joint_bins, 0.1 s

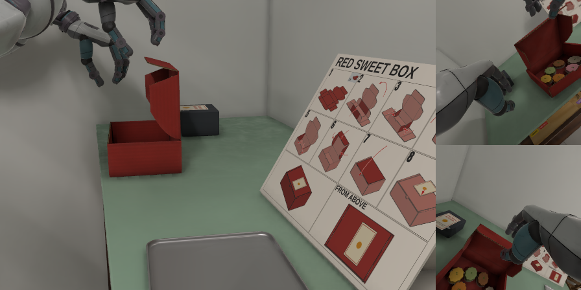R joints 65 8 -64 103 -3 -92 64, 720 172 278, 38 0 -93, 93 0 38, 45, tips 21 25 153, 30 90 155, 6 90 154. L joints 19 40 5 112 45 -68 -1, 649 409 173, 16 -3 -99, -96 22 -17, 24, tips 21 -36 153, 30 -80 154, 5 -80 154. Torso joints 538. Base. Camera 616 -917 318, 25 94 -25, 97 -25 0

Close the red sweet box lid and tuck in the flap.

131 126 133 121 136 129 123 103 128 128 128 128 128 128 128 128 128 128 128 128 128 128 128 128 52 128 128 128 128 128 128 128 128 128 128 128 128 128
